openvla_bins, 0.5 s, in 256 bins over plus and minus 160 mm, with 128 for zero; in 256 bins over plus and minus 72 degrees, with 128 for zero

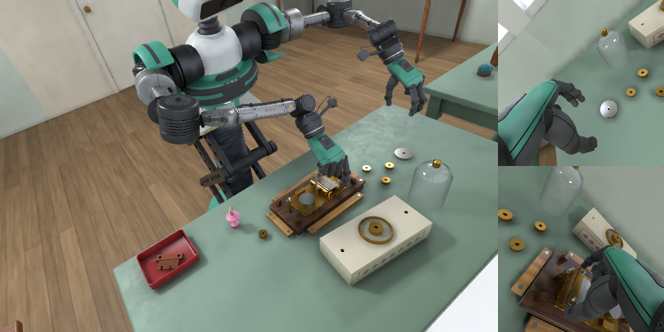R 243 27 870, 15 76 63, 57 45 -68, 50, tips 15 3 125, 15 90 125, 6 46 63, -10 43 56, -22 42 51. L 460 -181 908, 17 75 64, -57 -46 68, 64, tips 15 -7 124, 24 -87 126, 6 -86 125, -10 -40 66, -21 -39 60. Base. Camera 674, -16 -75 -64

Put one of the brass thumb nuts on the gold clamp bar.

113 112 105 128 128 128 142 128 126 128 128 131 128 128 127 135 129 126 133 128 126 133 103 165 127 129 132 131 101 128 121 128 128 137 128 128 135 128 128 128 128 128 128 128 128 128 128
